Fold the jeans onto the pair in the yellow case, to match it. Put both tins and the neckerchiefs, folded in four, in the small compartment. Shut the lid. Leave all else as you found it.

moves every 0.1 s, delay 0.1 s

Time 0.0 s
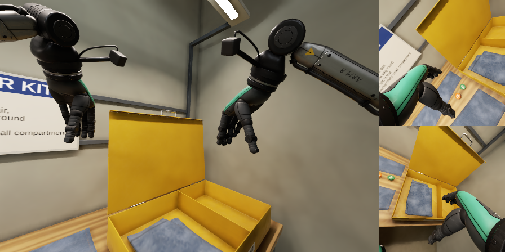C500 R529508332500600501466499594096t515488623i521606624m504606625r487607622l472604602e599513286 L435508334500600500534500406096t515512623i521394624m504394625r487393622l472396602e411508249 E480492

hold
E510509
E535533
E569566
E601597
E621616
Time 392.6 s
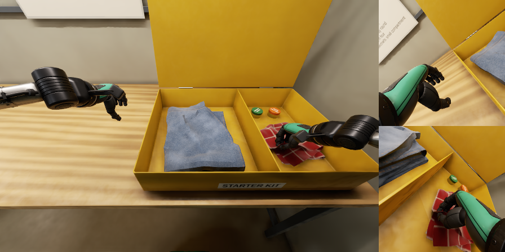C544 R588601331500600505491495599000t516544622i521557625m504558624r487554622l473556609e629534231 L440573349500597526500526403050t515486624i521421625m504421625r488421621l472418610e378524253 E500535

R503500489
R503500489
R503500490
R503501490
R503502490
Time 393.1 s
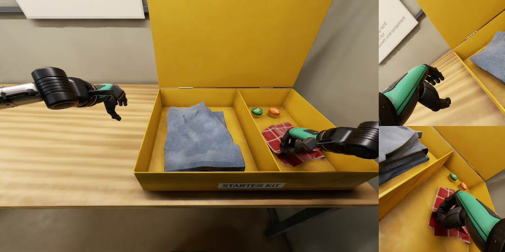C544 R590602325500600505491495599000t516544622i521557625m504558624r487554622l473556609e629527227 L440573349500597526500526403050t515486624i521421625m504421625r488421621l472418610e378524253 E500535

R503502491
R502501495
hold
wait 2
R500500499
R500501499t501508497i499492497
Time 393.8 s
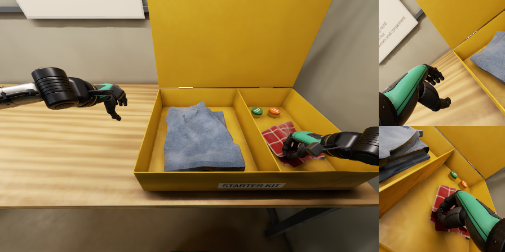C544 R591602323500600505491495599000t516544622i521557625m504558624r487554622l473556609e629524226 L440573349500597526500526403050t515486624i521421625m504421625r488421621l472418610e378524253 E500535

Rt500503499i500494498m500499500r500502500l500501500
Rt500495502i500500499m500501501r500505500l500505500
R500500499t499487502i500505500m500505501r500508500l499509500
R500500498t500489503i500504501m500503501r500506500l500506500
R500498494499500500500t500489501i500507501m500505500r500506500l500506500
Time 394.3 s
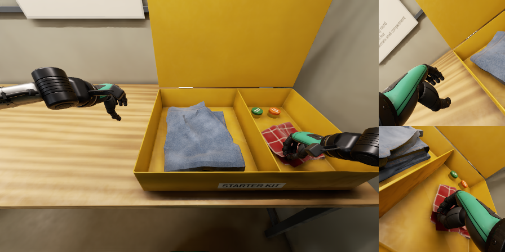C544 R590603323500600505491495599009t515536624i521559625m504561625r487560622l472563609e629524226 L440573349500597526500526403050t515486624i521421625m504421625r488421621l472418610e378524253 E500535

R500495489497500500500t500496500i500503500m500502500r500503500l500502500
R500492488496500500500t500496500i500504500m500503500r500504500l500504500
R500488489497500500500t500498500i500502500r500502500l500502500
R500480495498500500500t500497500i500503500m500503500r500504500l500504500
R500472503r500502500l500502500
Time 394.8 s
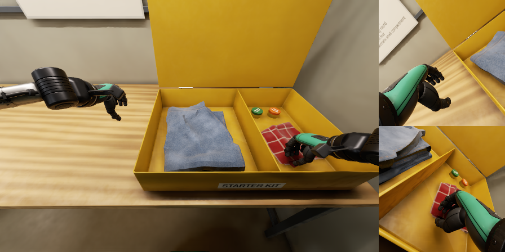C544 R591599317500600501491499600021t515529624i521565625m504565625r487565622l472568609e627517223 L440573349500597526500526403050t515486624i521421625m504421625r488421621l472418610e378524253 E500535

R500466508t500496500i500504500m500504500r500504500l500504500
R500464510t500497500i500502500r500502500l500502500
R501466512501500500500t500496500i500504500m500504500r500504500l500504500
R501470513502500500500
R502473515503500500500t500496500i500504500m500504500r500504500l500504500
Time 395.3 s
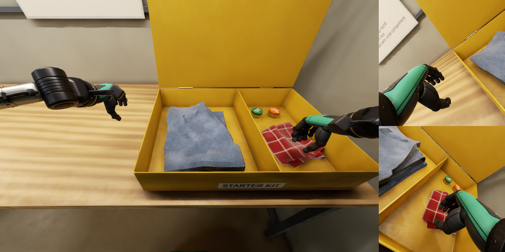C544 R591581322500600501491499600031t515524624i521570625m504570625r487570622l472572609e627515222 L440573349500597526500526403050t515486624i521421625m504421625r488421621l472418610e378524253 E500535

R502475518503500501500m500502500r500502500
R503476520503500501500t500496500i500504500m500504500r500504500l500504500
R504478522503500500500i500502500m500502500r500502500l500502500
R504480524503500500500t500496500i500504500m500504500r500504500l500504500
R504484524503500500500
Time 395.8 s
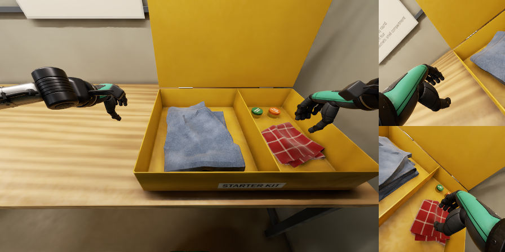C544 R592568333500600506491494599040t515519624i521575625m504575625r487575622l472577609e629527229 L440573349500597526500526403050t515486624i521421625m504421625r488421621l472418610e378524253 E500535

R503490515502501500500i500502500
hold
hold
hold
hold
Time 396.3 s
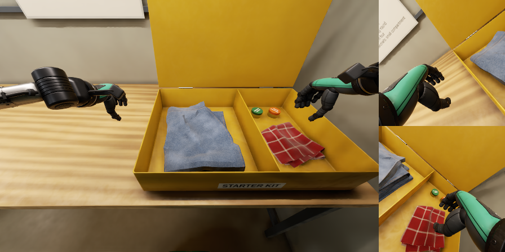C544 R593564338499600509491491599045t515517624i521577625m504577625r487577622l472580609e629534233 L440573349500597526500526403050t515486624i521421625m504421625r488421621l472418610e378524253 E500535

B500502500
B500505500
B500508500
R498499500 B501512500
B501516500
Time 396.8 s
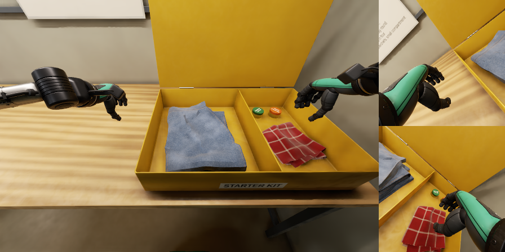C544 R593564338499600509491491599045t515517624i521577625m504577625r487577622l472580609e628534233 L440573349500597526500526403050t515486624i521421625m504421625r488421621l472418610e377524253 E500535

B501520500
B500523500
B501526500
B501530500
B501533500
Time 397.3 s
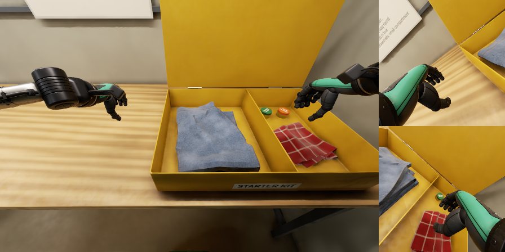C543 R593564338499600509491491599045t515517624i521577625m504577625r487577622l472580609e627534233 L440573349500597526500526403050t515486624i521421625m504421625r488421621l472418610e376524253 E500535

B501536501
B502539501
B502543500
B501545500
B501548500
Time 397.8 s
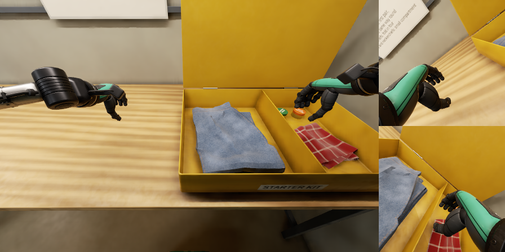C544 R593564338499600509491491599045t515517624i521577625m504577625r487577622l472580609e626534233 L440573349500597526500526403050t515486624i521421625m504421625r488421621l472418610e376524253 E500535

B502551500
B502553500
B502555501
B502558501
B502560500
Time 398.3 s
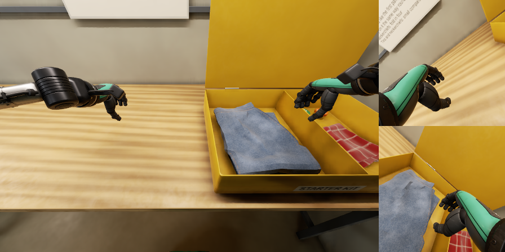C544 R593564338499600509491491599045t515517624i521577625m504577625r487577622l472580609e625534233 L440573349500597526500526403050t515486624i521421625m504421625r488421621l472418610e375524253 E500535

B502561500
B502563500
B502565500
B502566500
B502567501
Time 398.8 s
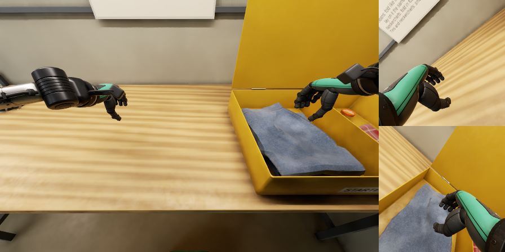C544 R593564338499600509491491599045t515517624i521577625m504577625r487577622l472580609e625534233 L440573349500597526500526403050t515486624i521421625m504421625r488421621l472418610e375524253 E500535

B503569501
B503570500
B502570500
B502570501
B502570501
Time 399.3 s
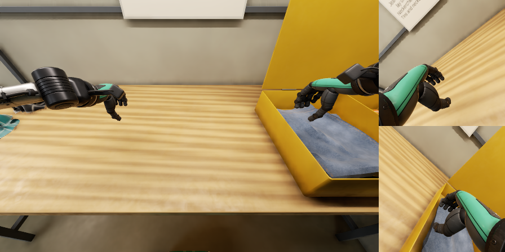C544 R593564338499600509491491599045t515517624i521577625m504577625r487577622l472580609e625534233 L440573349500597525500525403050t515486624i521421625m504421625r488421621l472418610e375524253 E500535

B502570500
B503570500
B503570500
B502570501
B502569501
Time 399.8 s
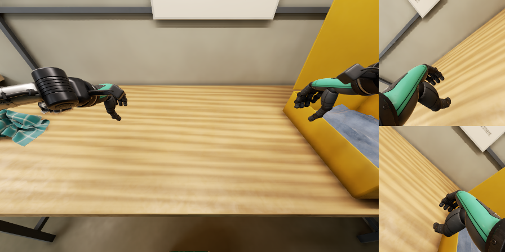C544 R593564338499600509491491599045t515517624i521577625m504577625r487577622l472580609e625534233 L440573349500597525500525403050t515486624i521421625m504421625r488421621l472418610e375524253 E500535

B503568500
B503567500
B502565500
B502564500
B502563500
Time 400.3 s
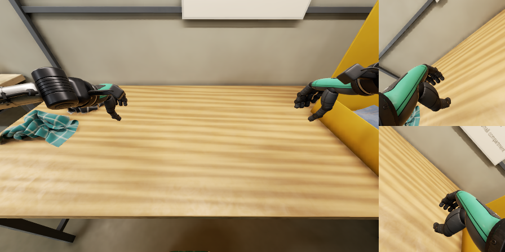C544 R593564338499600509491491599045t515517624i521577625m504577625r487577622l472580609e626534233 L440573349500597525500525403050t515486624i521421625m504421625r488421621l472418610e375524253 E500535

B502561501
B502558501
B502556500
B502554500
B502552500
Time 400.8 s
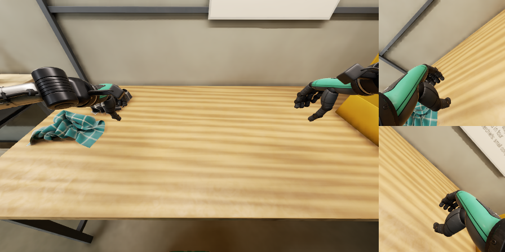C544 R593564338499600509491491599045t515517624i521577625m504577625r487577622l472580609e626534233 L440573349500597526500526403050t515486624i521421625m504421625r488421621l472418610e376524253 E500535

B501550500
B501547501
B502544501
B502541500
B501538500
